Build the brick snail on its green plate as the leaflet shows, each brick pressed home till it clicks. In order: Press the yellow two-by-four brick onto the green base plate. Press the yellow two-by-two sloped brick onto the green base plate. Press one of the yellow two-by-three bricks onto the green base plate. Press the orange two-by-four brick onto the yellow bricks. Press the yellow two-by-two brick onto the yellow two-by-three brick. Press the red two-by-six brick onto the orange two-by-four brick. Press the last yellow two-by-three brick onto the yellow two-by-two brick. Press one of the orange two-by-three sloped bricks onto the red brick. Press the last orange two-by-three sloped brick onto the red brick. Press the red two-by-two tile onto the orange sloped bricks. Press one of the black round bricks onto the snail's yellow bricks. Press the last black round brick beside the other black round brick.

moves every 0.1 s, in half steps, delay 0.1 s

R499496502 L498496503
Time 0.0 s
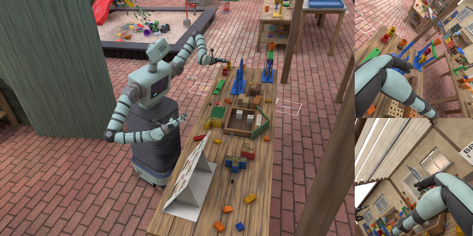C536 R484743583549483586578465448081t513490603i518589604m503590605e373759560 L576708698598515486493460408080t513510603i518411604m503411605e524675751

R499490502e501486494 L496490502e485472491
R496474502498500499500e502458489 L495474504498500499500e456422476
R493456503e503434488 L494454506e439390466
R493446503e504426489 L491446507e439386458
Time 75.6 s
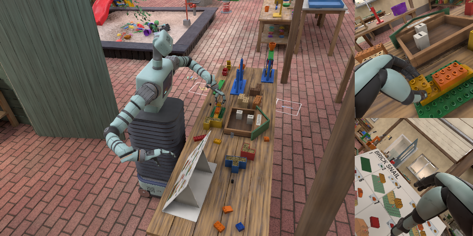C536 R468736478561579505579439506081t513490603i518589604m503590605e387732532 L561788676485591460406500535026t513481604i520442605m506442605e502731759

L499514502
L499508502
hold
L499500502
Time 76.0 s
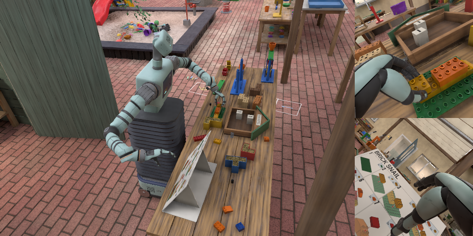C536 R467736478561579505579439506081t513490603i518589604m503590605e387732532 L561790676485591460406500535026t513481604i520442605m506442605e502733759

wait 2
L497498501
L498496499500502500500
L500498500
L499502502
hold
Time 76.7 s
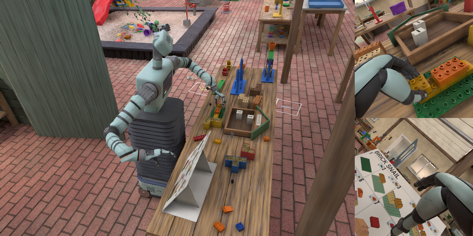C536 R468736478561579505579439506081t513490603i518589604m503590605e387732532 L561790676485591460407500536026t513481604i520442605m506442605e502733759

hold
L499504502
L497510501
L497514501
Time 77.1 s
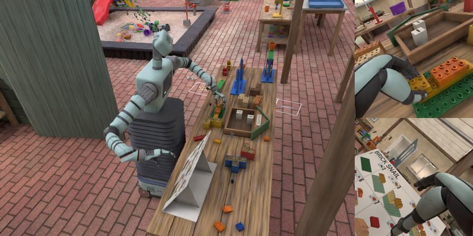C536 R467736478561579505579439506081t513490603i518589604m503590605e387732532 L561791676485591460407500536026t513481604i520442605m506442605e502733758

L498516499
L498514499
Lt502477493
hold
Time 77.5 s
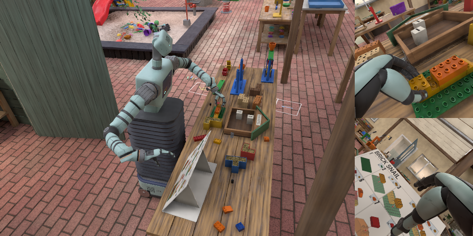C536 R467736478561579505579438506081t513490603i518589604m503590605e387732532 L561792676485590460407501536026t514481604i520442605m506442605e502734758

Li499511497m499511496
L497510501t501482495i499508498m499509497
L497506501t500494499i500503500m500503500
L498500503t500501500i500499500m501500500
Lt500501500i500499500m500499500
L498496503t500502500i500498500m500499500
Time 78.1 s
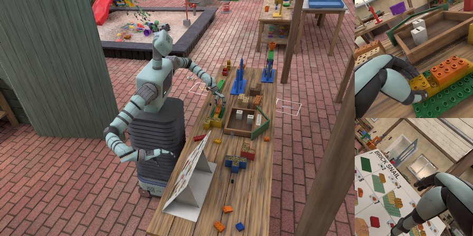C536 R467736478561579505579439506081t513490603i518589604m503590605e387733532 L561791676485591460407500536029t514482604i520440605m506441605e502734758

L498472503t500502500i500498500m500498500
L497448498500502500500t500502500m500498500
L491432480501510498500t500506500i500495500m500493500
L483428462501520498500t499505500i500495500
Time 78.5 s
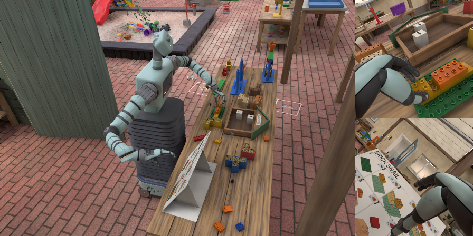C536 R467736478561579505579439506081t513490603i518589604m503590605e387732532 L561784676484591461407500537033t514484604i520438605m506439605e504728760

L474442438500526500500
L466462421499528502500
L461474413500528500500i500499500
L462482412500528500500
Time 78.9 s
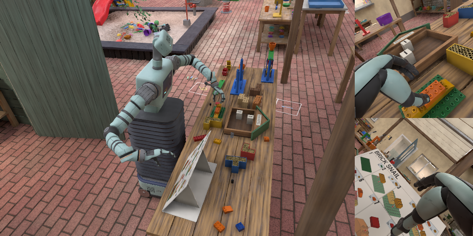C536 R468736478561579505579439506081t513490603i518589604m503590605e387732532 L555774661478591465416500554042t513489604i520434605m506433605e514729754

L461486409500528500500
L461490409500528500500
L460492411500528500500e544542426
L460496411498528499500
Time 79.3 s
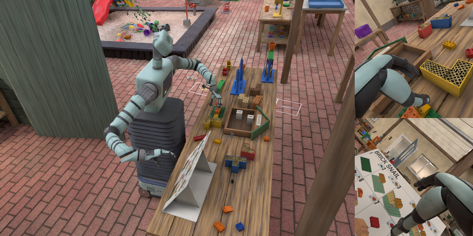C536 R468736478561579505579439506081t513490603i518589604m503590605e386732532 L546772641471591472430500571043t513489604i521434605m506433605e525737739

L460498411498526499500
L460502411500526500500
L460508411500528500500
L460512411500528500500
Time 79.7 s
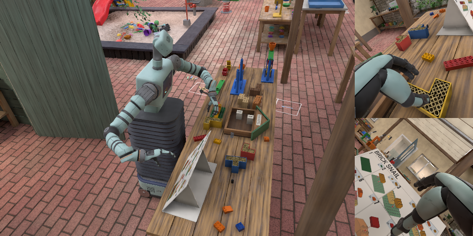C536 R467736477561579505579439506081t513490603i518589604m503590605e386732532 L537773620466591479446500584043t513489604i521434605m506433605e533743720

L462516412498528499500
L462522416498526499500
L464526424498524499500
L468530434498522499500
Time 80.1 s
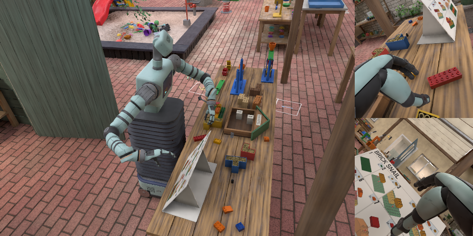C536 R467736477561579505579439506081t513490603i518589604m503590605e386732532 L529778601462592487465499594043t513489604i521434605m506433605e536747700

L471536455498516499500
L477534479500510500500e482524473
L487520494500506500500e486518489
Le495506497
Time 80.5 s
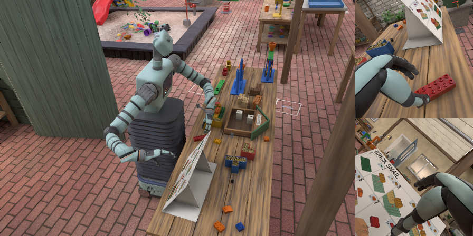C536 R467736477561579505579439506081t513490603i518589604m503590605e386733532 L523785592461592491477499597043t513489604i521434605m506433605e533751692

hold
hold
L490516497
L482536491
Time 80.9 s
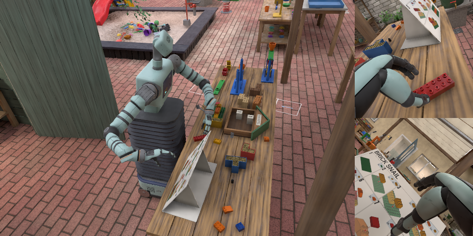C536 R467736477561579505579439506081t513490603i518589604m503590605e386732532 L522787591461592491477500597043t513489604i521434605m506433605e532752691

L481538493
L481534496t500499500
L485528498t500495500i499502500m499502500
L488520500t500497500
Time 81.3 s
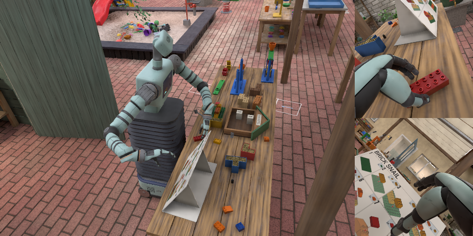C536 R467736477561579505579439506081t513490603i518589604m503590605e386732532 L519795590461592491477500597041t513488604i520434605m506433605e528756690

L493512500t500495500i500505500m500508500
L497506501t500496500i500505500m500505500
Lt500496500m500505500
Lt499496500i500504500m500505500
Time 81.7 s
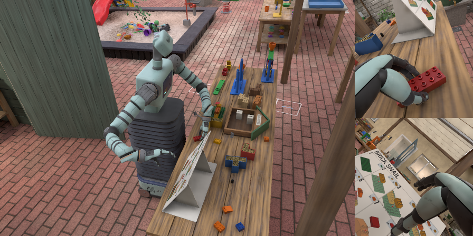C536 R467736477561579505579439506081t513490603i518589604m503590605e386732532 L518798589461592491477500597030t513483604i520439605m505440605e527757690

Lt499496500i500504500
Lt500497499i500501500m500501499
Lt501488497i499504499m500504498
Lt502480494i499507498m500508496
L498494503t502479494i499509498m499510497
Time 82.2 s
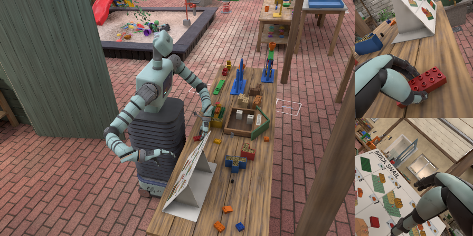C536 R467736477561579505579439506081t513490603i518589604m503590605e386733532 L518798590461592491477500597027t513481604i520441605m505441605e527757690

L498472503i499510497m499511496
L499444502500496500500
L499422502500486500500
L500410507500478500500t502480494i499510498m500510497
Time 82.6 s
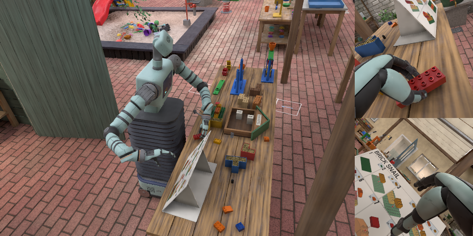C536 R467736477561579505579439506081t513490603i518589604m503590605e386733532 L518790590461592490474499597026t513480604i520441605m505442605e530754690

L512416531499474502500
L524432554499474502500
L537456574500474500500
L545476588500472500500
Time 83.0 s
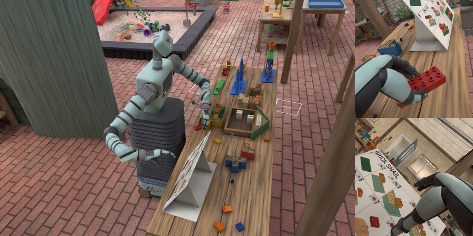C536 R467736477561579505579439506081t513490603i518589604m503590605e386733532 L522773597464591482456500590026t513480604i520441605m505441605e534749701

L546490593500472500500e484496593
L546496593500472500500e476494591
L546498593502472501500e474486589
L546498593502474501500
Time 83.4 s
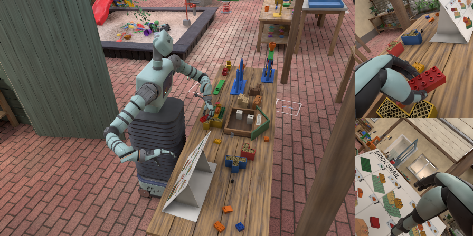C536 R467736478561579505579439506081t513490603i518589604m503590605e386732532 L533771617469591474437500578026t513480604i520441605m505441605e529747722

L546500593500474500500
L546500593500472500500
L546500593500472500500
L545500592500472500500
